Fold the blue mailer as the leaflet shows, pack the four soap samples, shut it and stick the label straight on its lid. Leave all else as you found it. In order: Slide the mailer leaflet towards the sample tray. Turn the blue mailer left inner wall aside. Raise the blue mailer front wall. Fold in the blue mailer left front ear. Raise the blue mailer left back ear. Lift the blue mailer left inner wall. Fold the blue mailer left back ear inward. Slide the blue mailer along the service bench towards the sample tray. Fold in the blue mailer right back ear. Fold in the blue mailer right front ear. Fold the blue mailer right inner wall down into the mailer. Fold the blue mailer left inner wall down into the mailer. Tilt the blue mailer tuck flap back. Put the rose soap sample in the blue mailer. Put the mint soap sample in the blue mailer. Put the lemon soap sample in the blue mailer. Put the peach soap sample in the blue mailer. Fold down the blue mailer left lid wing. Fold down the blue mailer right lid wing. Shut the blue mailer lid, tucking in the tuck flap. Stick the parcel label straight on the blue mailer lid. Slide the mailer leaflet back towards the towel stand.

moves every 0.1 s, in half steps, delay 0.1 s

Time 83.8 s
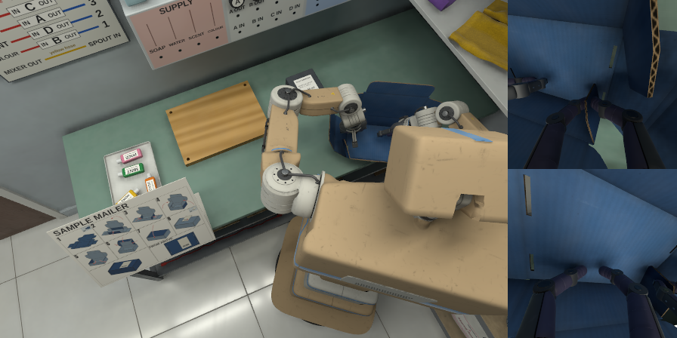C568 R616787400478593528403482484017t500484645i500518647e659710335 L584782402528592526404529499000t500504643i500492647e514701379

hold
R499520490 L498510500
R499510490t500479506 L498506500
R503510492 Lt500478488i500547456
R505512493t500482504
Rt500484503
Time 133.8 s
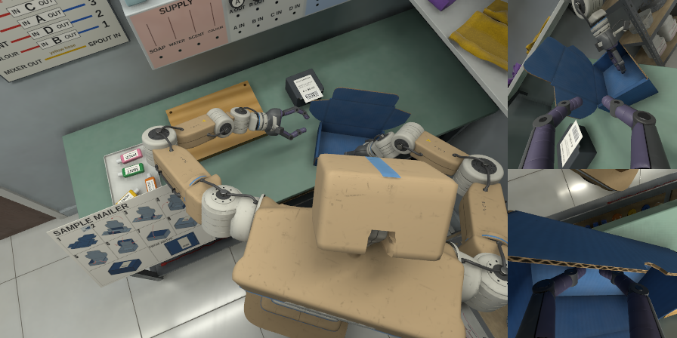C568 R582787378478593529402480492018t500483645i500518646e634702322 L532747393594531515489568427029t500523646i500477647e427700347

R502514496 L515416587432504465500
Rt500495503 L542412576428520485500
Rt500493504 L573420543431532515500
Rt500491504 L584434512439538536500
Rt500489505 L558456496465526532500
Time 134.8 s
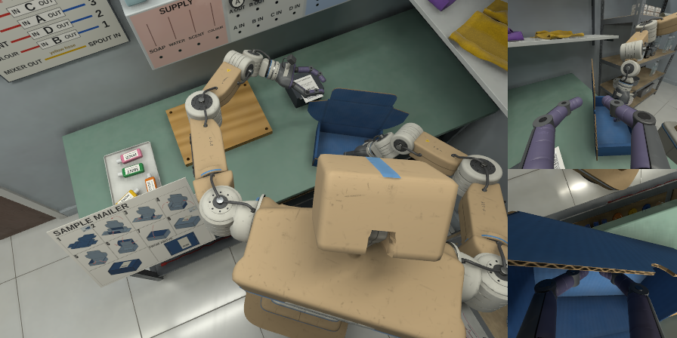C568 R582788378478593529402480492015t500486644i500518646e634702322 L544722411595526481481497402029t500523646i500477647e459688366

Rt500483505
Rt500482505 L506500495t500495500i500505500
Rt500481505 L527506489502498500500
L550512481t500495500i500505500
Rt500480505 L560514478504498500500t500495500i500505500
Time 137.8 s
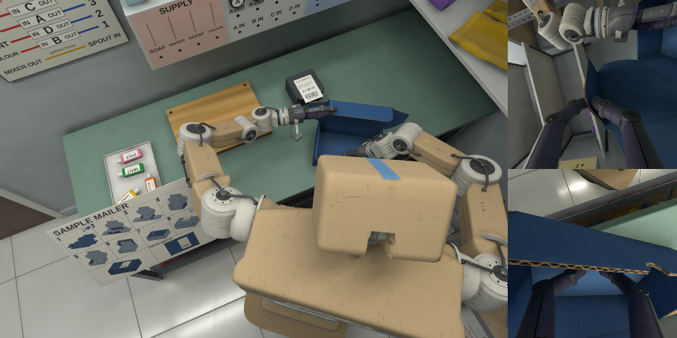C568 R581787378478593529402480492018t500483645i500518646e633702322 L555736395599492508505596529000t500505645i500492647e449711356

L500528504
L501526506
L501522508t500472480i500544463
L501518508
L501514506
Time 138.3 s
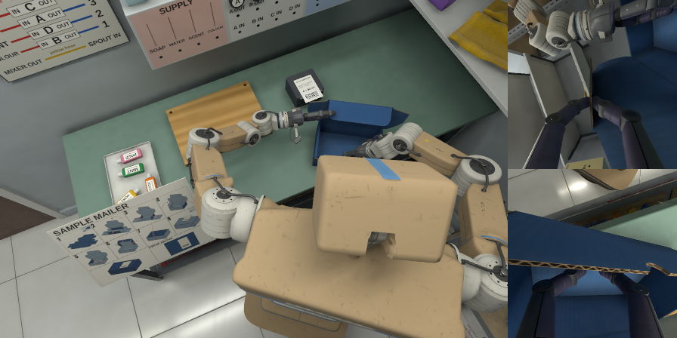C568 R581787378478593529402480492018t500483645i500518646e633702322 L555742397599490507507592538000t500505645i500492646e454716355

hold
L498506500498500502500
hold
hold
L497490492471500507500t500478486i500536475
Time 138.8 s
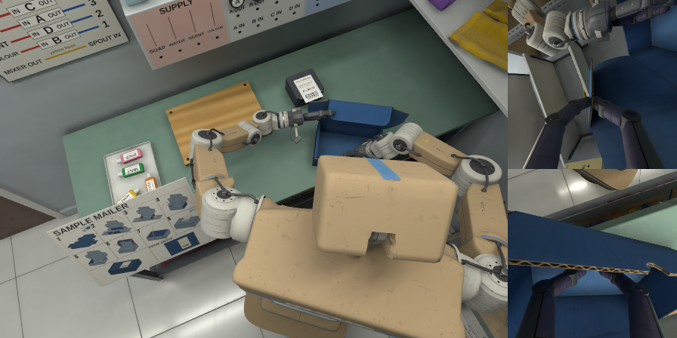C568 R581787378478593529402480492018t500483645i500518646e633702322 L556743398599490506507592539000t500505645i500492646e455717355

L495476486443500512500t500492496i500514494
Rt500482506 L488466485427500514500t500501500i500499500e446446508
R507506493 L477462488427500514500t500503500i500497500
R509462491 L446462485441500512500t500505499i500496499
R511412487500498500500 L417468476461500508500t500518500i500485499
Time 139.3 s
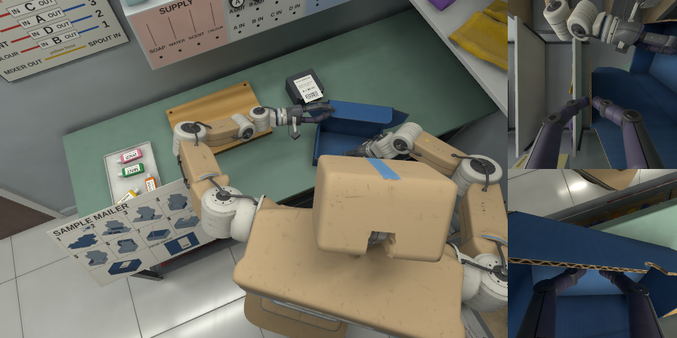C568 R581787378478593529402480491018t500483646i500518646e633702322 L553738395600501509500600496002t500507645i500489647e445708356

R510378483t500499499 L407478457478502504500t500522501i500478499
R516376476498498500500t500512496 L408488441i500483500
R512416483t500514496 L410496431i500492500
R505466491 L419496434
L449498457t500501500
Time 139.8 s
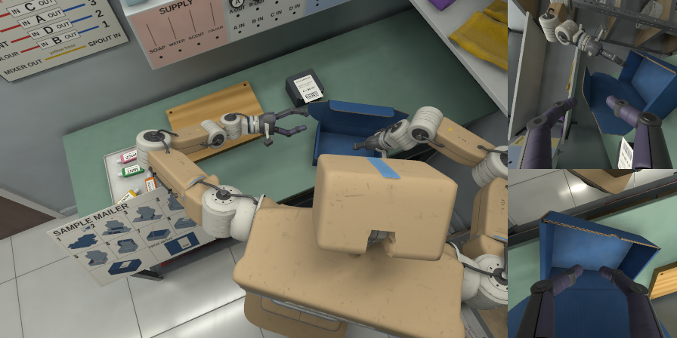C568 R584763374478593528403480490024t500477647i500518646e641690322 L530734385599507509496597477044t500530646i500469646e424698344

hold
hold
R504498498 L502498496
R502496498
R500486498e498498498 L500488496e499502494
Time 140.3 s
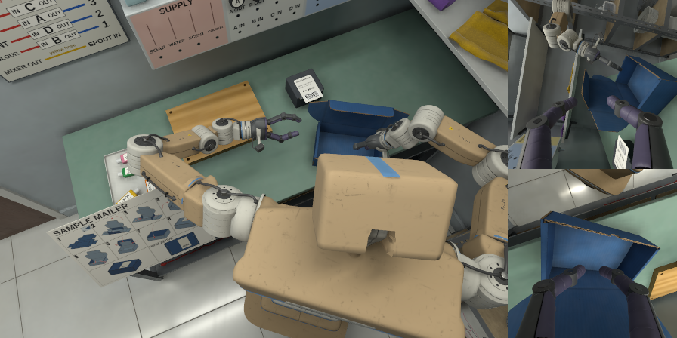C568 R585763374478594527403480491020t500481646i500518646e641689322 L524734380599506508496597477045t500531646i500469646e419696339

R500470498e496498496 L502472498e498502484
R502460496e493494495 L502458498e498498478
R502460496e491492495 L502458496e500496478
R502468496e491494495 L502466496e502502482
Re492504497 Le504514483
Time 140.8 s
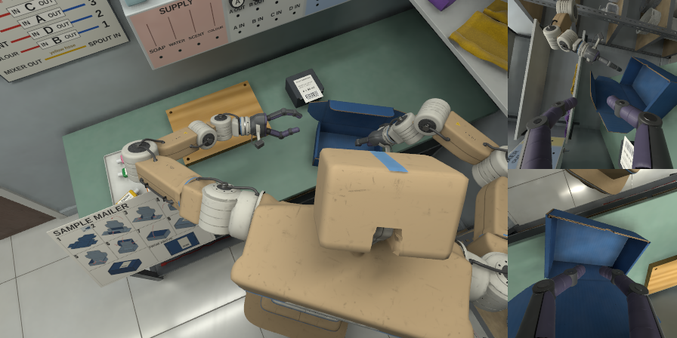C568 R585755374478594527403480491020t500481646i500518646e640688321 L524726380599506508496597477045t500531646i500469646e418695335

hold
R500498498
hold
L502496498
B500500499
B499501492
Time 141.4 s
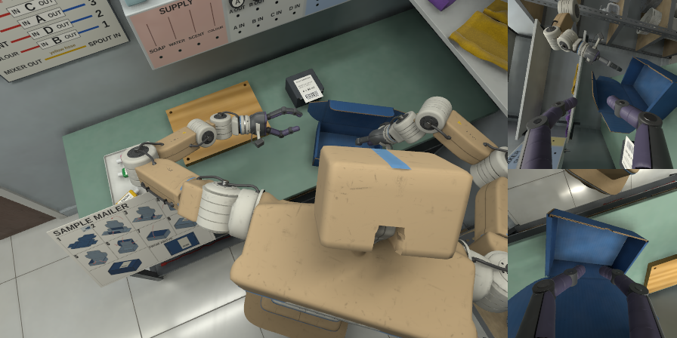C568 R585754374478594527403480491020t500481646i500518646e640688321 L524725380599506508496597477045t500531646i500469646e418697332

B498502478
B497504463
B496505449
B495506438
B495507429
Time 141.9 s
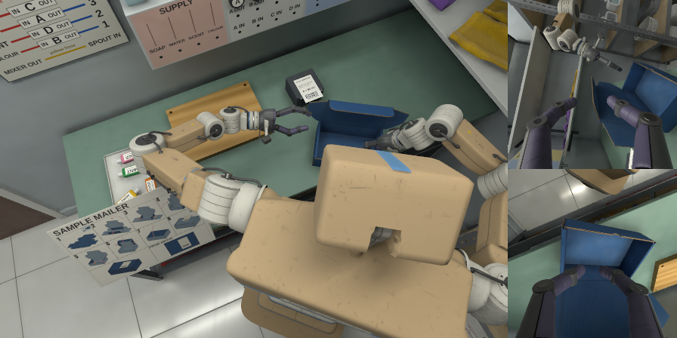C568 R593754369481594529402480500020t500481646i500518646e642688310 L533725380600506498493597477045t500531646i500469646e423697343

B495507427
B494507428
B494507430
B495506438
B496505451
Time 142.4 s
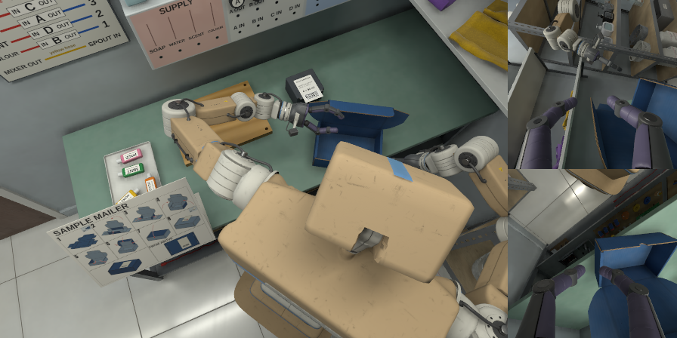C568 R612754351489594533405480525020t500481646i500518646e645688281 L557725377596506473488597480045t500531646i500469646e441697369

B497503466
B499502481
hold
hold
hold
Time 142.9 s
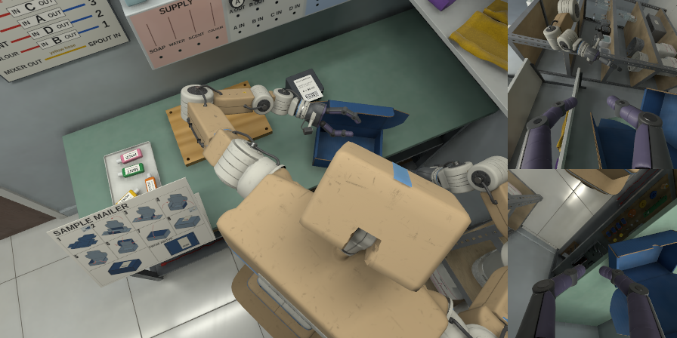C568 R618754342492594534409480535020t500481646i500518646e643688269 L567725374592506462486597481045t500531646i500469646e451697379

hold
L445510499494490516500t500504500i500497500 B500500500
L391524503490480533500
L363526501487476539500
L364526499486474537500
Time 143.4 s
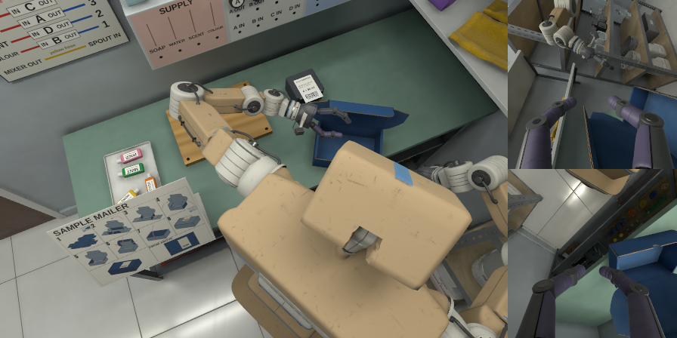C568 R619754342492594534409480535020t500481646i500518646e643688269 L559727375593513467479595477048t500533646i500468646e442688376

L367524499486474535500
L368524501486474535500
L364522499486472535500e489390467
L361522498485470536500
L364520499486470535500
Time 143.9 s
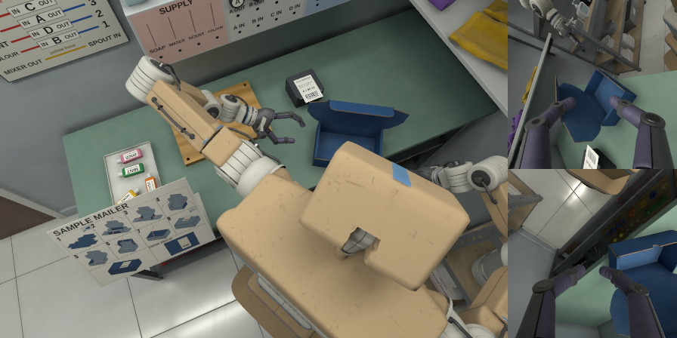C568 R618754342492594534409480535020t500481646i500518646e644688269 L524735376590541486457580459051t500534646i500467646e432655368

L362520500485468536500
L363520501485466536500
L368520501486464537500
L363522501484464538500
L366522502482462540500
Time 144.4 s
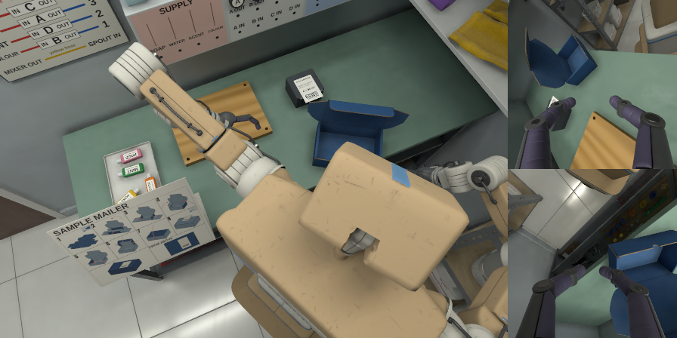C568 R618754342492594534409480535020t500481646i500518646e644688269 L485742377572569505450556433051t500534646i500467646e433637361

L367524504484462541500
L367526504486462542500
L368528505485464540500
L366530505485466540500
L368532505488468541500
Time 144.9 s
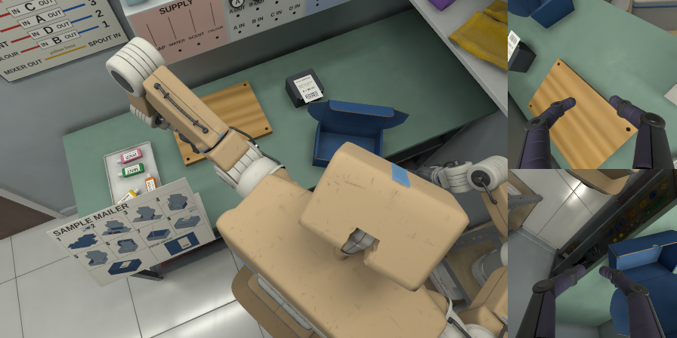C568 R618754342492594534409480535020t500481646i500518646e644688269 L449750379540591512462529412051t500534646i500467646e435632358

L369534503490470540500
L369534503490470540500
L372534503491474539500
L368536505492476540500
L370534504494478539500
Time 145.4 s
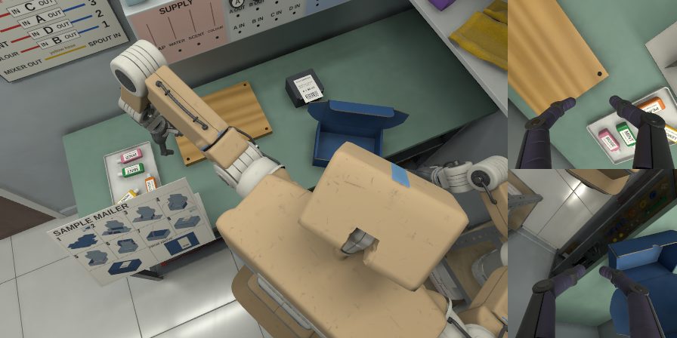C568 R618754342493594534409480535020t500481646i500518646e644688269 L414759381505600508481509402051t500534646i500467646e434638363

L370532504495480541500
L370530504497484540500
L371526506497486540500
L378520506499486539500
L421512503500490526500
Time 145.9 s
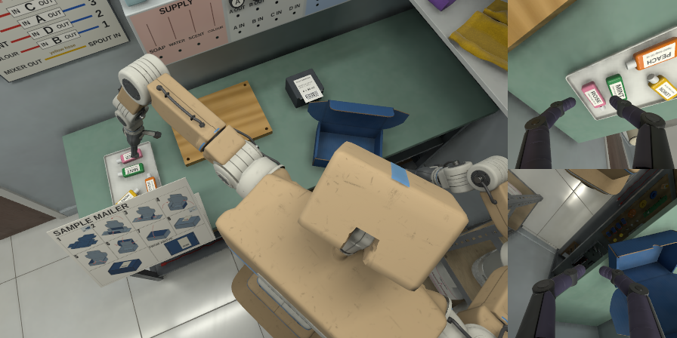C568 R618754342493594534409480535020t500481646i500518646e644688269 L382767382474597502495501400051t500534646i500467646e431654367

L471504499500498512500
L496498498500500504500
L502498496
L502504496
L498528494501496502500
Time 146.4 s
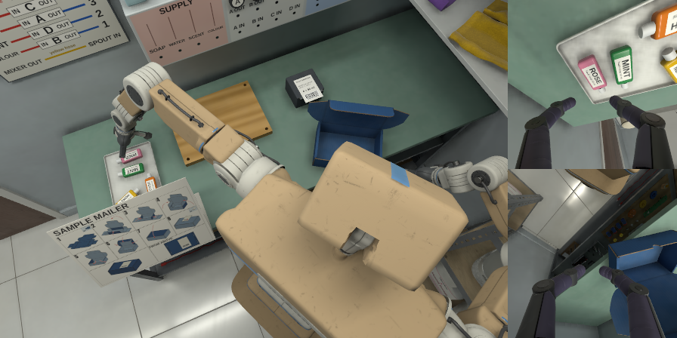C568 R618754342492594534409480535020t500481646i500518646e644688269 L368769383460591500500500400051t500534646i500467646e430660368

L493552493501492502500
L493564493
L497560495500496500500
L497540499
L495518508501500502500
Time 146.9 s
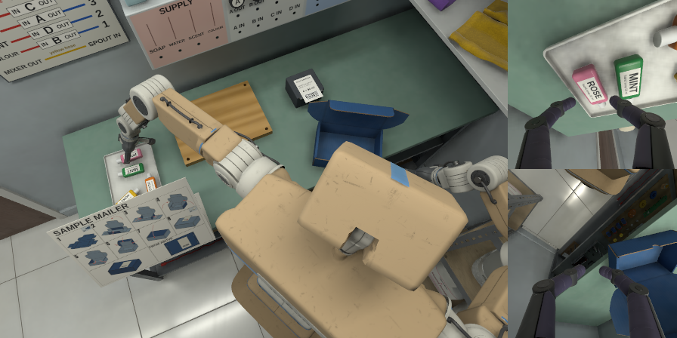C568 R618754342493594534409480535020t500481646i500518646e644688269 L367782382459591498505500400051t500534646i500467646e430674368

L494504516
L491502520
L494506513
L498514501
L501510494
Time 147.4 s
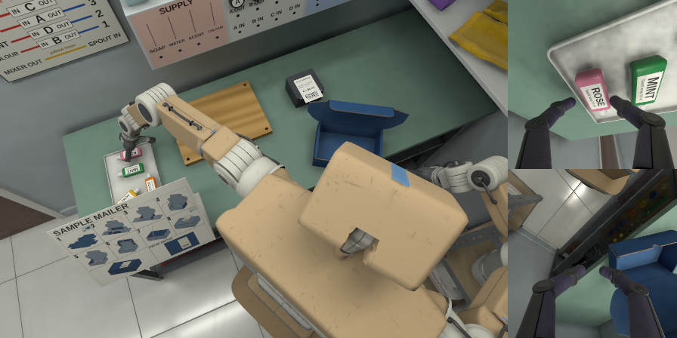C568 R618754342493594534409480535020t500481646i500518646e644688269 L365785386459591498505500400052t500535646i500467646e430680368

L503506493
hold
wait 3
L500496496
hold
L502496496
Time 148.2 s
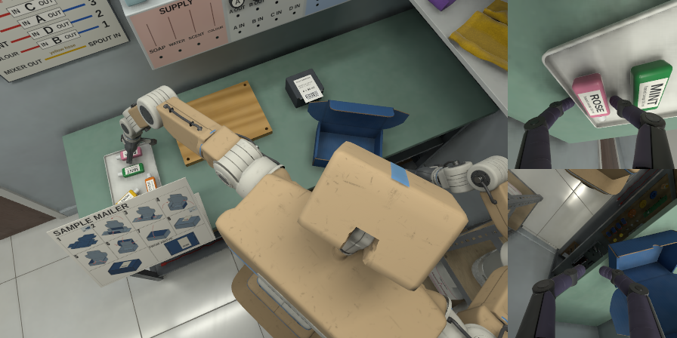C568 R618754342493594534409480535020t500481646i500518646e644688269 L366787385459591498505500400053t500535646i500465647e430682367

Li500502500
L501496497
Li500503500
L501494497i500502500
L500488500t500494499i500509498
L498482501t500486497i500520495
L499482498t500480495i500529491
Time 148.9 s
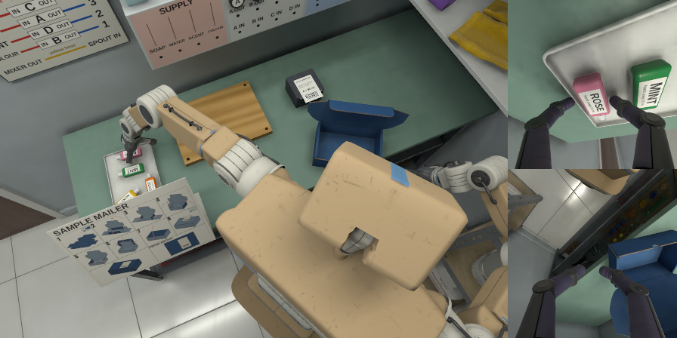C568 R618754342493594534409480535020t500481646i500518646e644688269 L366787386459591498505500400050t500533646i500466646e430681368

L501484494t500504502i500495502
L505488485t500508502i500492502
L512494474t500508502i500490503
L513498468t500503501i500495501
L512498471t500499500i500499500
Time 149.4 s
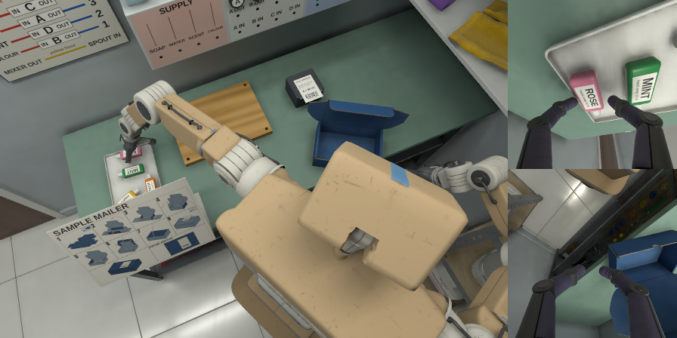C568 R618754342493594534409480535020t500481646i500518646e644688269 L367784383459591498505500400049t500533646i500468647e430677368

L507498481i500501499
L502500492t500499499i500502499
L499506498
L499510498
L499508498
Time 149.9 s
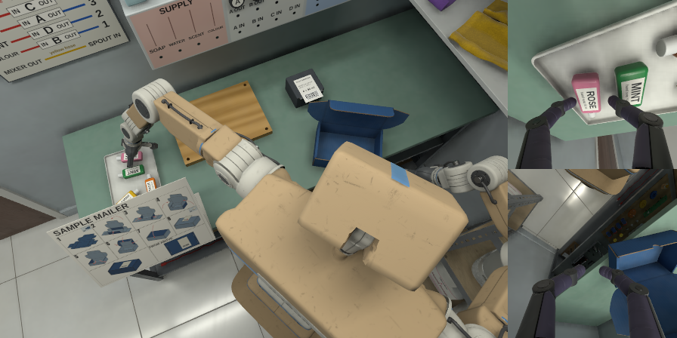C568 R618754342493594534409480535020t500481646i500518646e644688269 L368785380459591498505500400048t500532646i500468646e430676368

L501506497
hold
hold
hold
Lt500495500i500505500
hold
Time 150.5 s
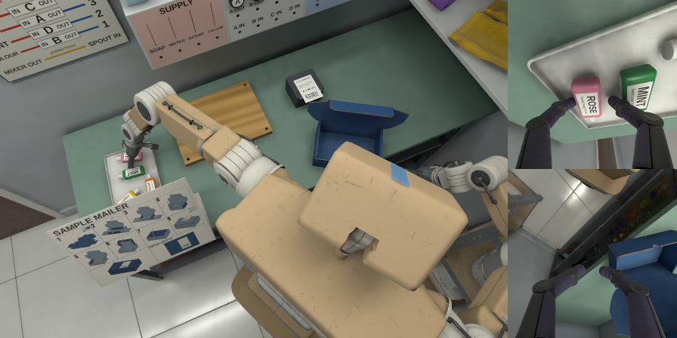C568 R618754342493594534409480535020t500481646i500518646e644688269 L368787380459591498505500400048t500532646i500468646e430678368

hold
Lt500496500i500504500
Lt500496500i500504500
Lt500496500i500504500
Li500505499
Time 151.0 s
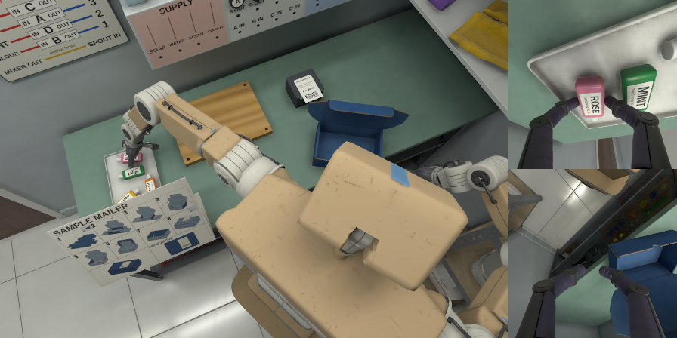C568 R618754342493594534409480535020t500481646i500518646e644688269 L368787380459591498505500400035t500525646i500474647e430678368

Lt500492497i500513496
Lt500486495i500521493
Lt500485495i500522492
Lt500485495i500523492
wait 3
L499490498
L499478498
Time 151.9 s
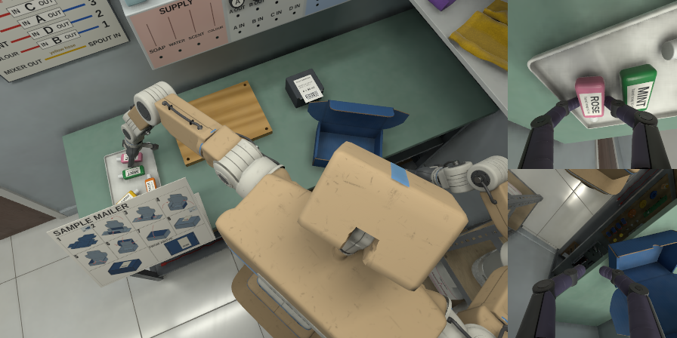C568 R618754342493594534409480535020t500481646i500518646e644688269 L368787380459591498505500400032t500524645i500475646e430678368

L506448498499502498500
L515406502500504496500
L546402513500514488500
L588438527498528478500
L619476538494538468500
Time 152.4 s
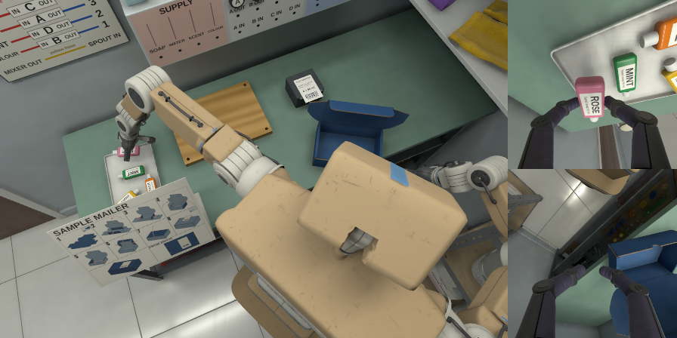C568 R618754342493594534409480535020t500481646i500518646e644688269 L370774381460592499502500400032t500524645i500475646e430661368

L628494544495540465500
L632496544496542464500
L633494541498542463500
L632494537500542462500
L634494536501542461500e507496507
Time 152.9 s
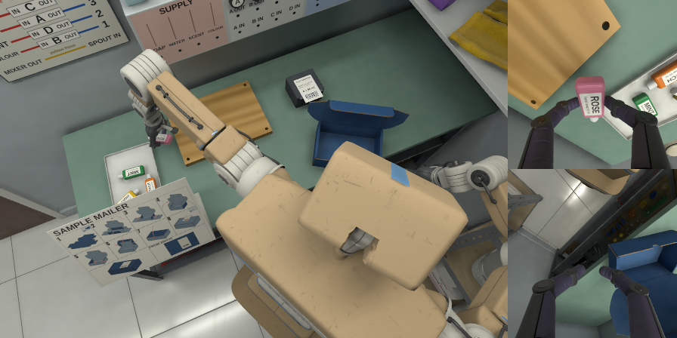C568 R618754342493594534409480535020t500481646i500518646e644688269 L405769393490599505465501406032t500524645i500475646e433650368

L635492533503542460500e508500509
L633492527506542461500
L635490523508542460500
L636486516509542459500
L637484507512542459500
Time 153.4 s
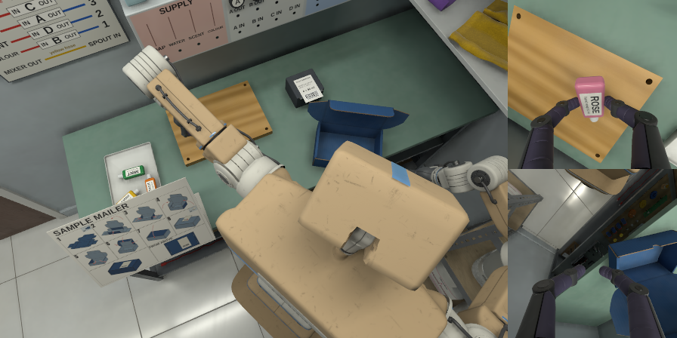C568 R618754342493594534409480535020t500481646i500518646e644688269 L440768401526597506437521425032t500524646i500475646e434650369

L635482500516540462500
L634480491518538465500
L634476479520538468500
L633476470523534473500
L632476461527530478500
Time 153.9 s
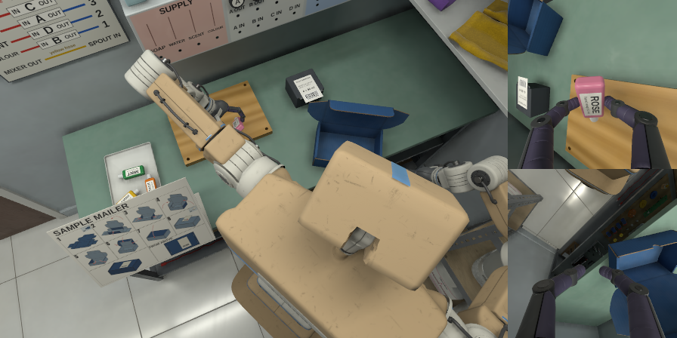C568 R618754342493594534409480535020t500481646i500518646e644688269 L476764401556583503426552456032t500524646i500475646e434654370

L629478456528526485500
L629480453531522492500
L632486454531518500500
L634490457530516507500
L636494461530514514500
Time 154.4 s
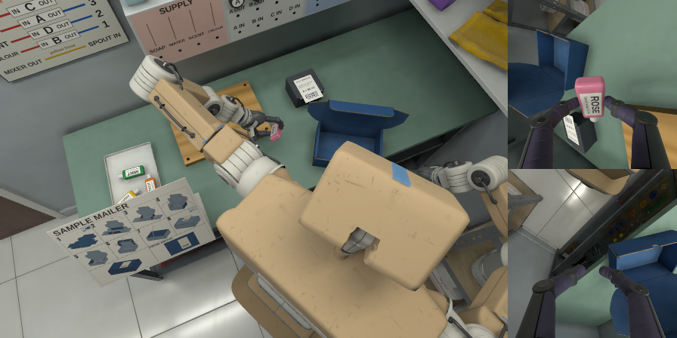C568 R618754342493594534409480535020t500481646i500518646e644688269 L511759391566575509426566489032t500524646i500475646e433661372

L637498465530512521500
L637502472529512524500
L636504480527510528500
L645506482527510531500e740602554
L648506487526510533500e764522550
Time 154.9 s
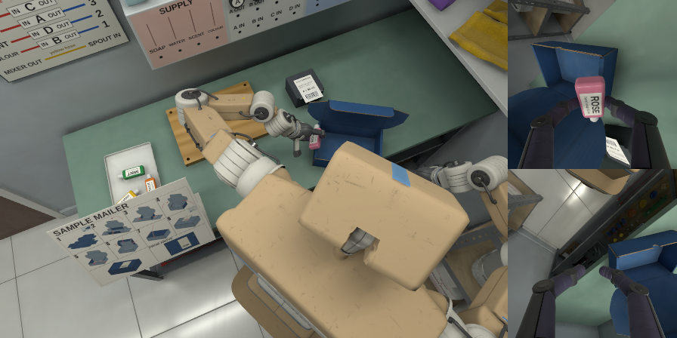C568 R618754342493594534409480535020t500481646i500518646e643688269 L546761383554581521416553513032t500524646i500475646e454702378

L645510489524510537500e760464529
L638514490520508539500e740434494
L606510495516504533500e682434477
L547502499508500516500e589462479
L507500500
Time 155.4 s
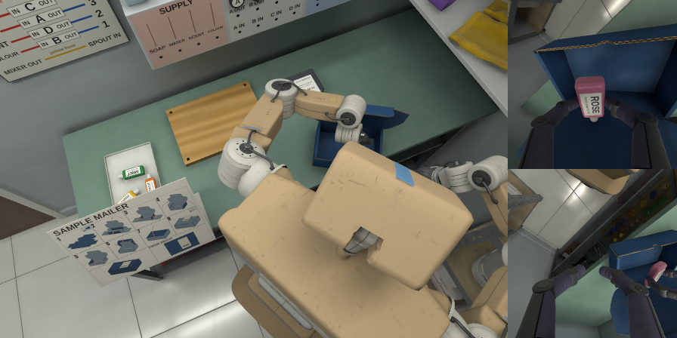C568 R619754342492594534409480535020t500481646i500518646e643688270 L582764381533589533407523529032t500524646i500475646e513697382

hold
hold
hold
hold
L496500498
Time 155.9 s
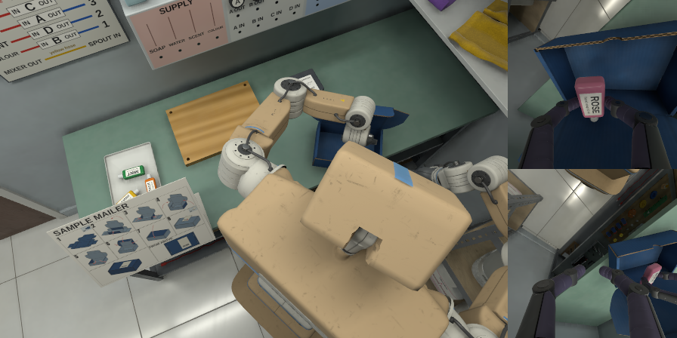C568 R618754342492594534409480535020t500481646i500518646e643688269 L583764381530589534407521529032t500524646i500475646e516695381

L494500499
hold
hold
hold
L505518504e504496500
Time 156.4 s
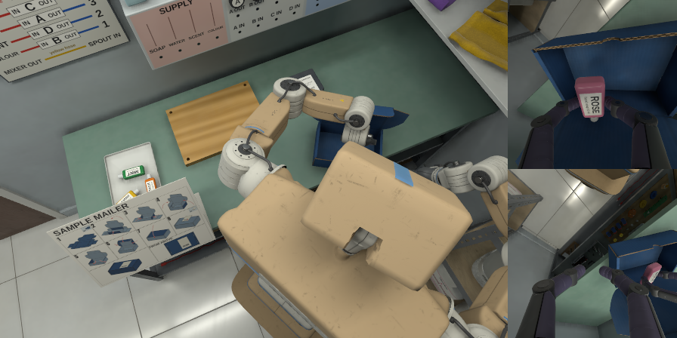C568 R618754342492594534409480535020t500481646i500518646e643688269 L582764381530589534406521529032t500524646i500475646e515696381

L510542512e503500498
L511554514
L507556507
L501558502502500499500
L499556498
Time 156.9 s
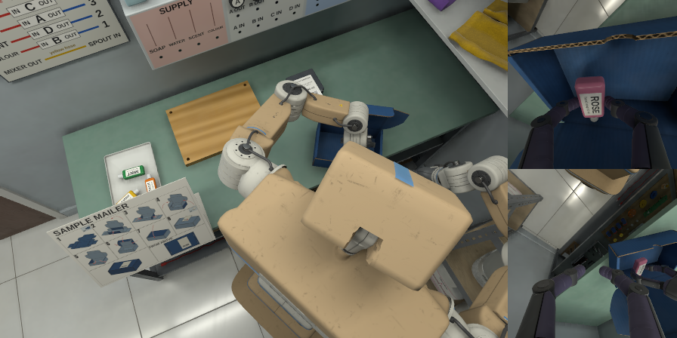C568 R618754342492594534409480535020t500481646i500518646e643688269 L585777384530589534406520528032t500524646i500475646e515698380

L499542498
L497530499
L497516499
L496508498
L498502497
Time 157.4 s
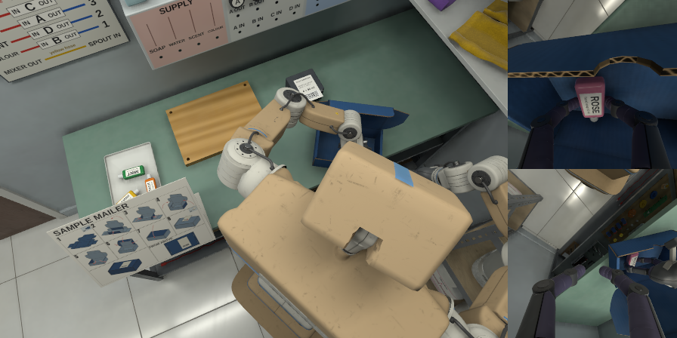C568 R618754342492594534409480535020t500481646i500518646e643688269 L585786384530589535406520528032t500524646i500475646e515703378

hold
hold
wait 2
L501494497
hold
hold
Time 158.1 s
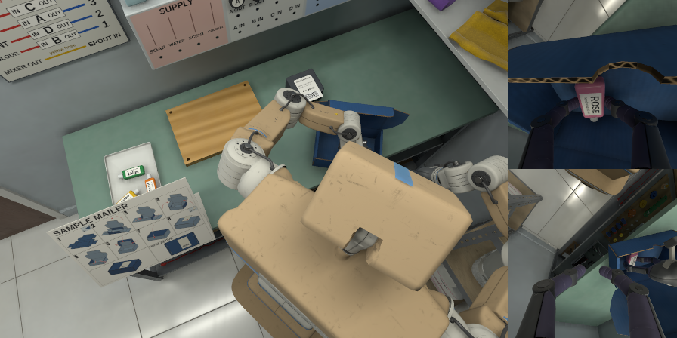C568 R618754342492594534409480535020t500481646i500518646e643688269 L585786384530589535406521528032t500524646i500475646e514703378

hold
L499496498t500492498i500511497
L499494498t500500499i500501500
Lt500502500i500498500
L499486498t500504500i500496500
L495440496
L486394492498498501500t500503500
L456392495497492499500e492446529
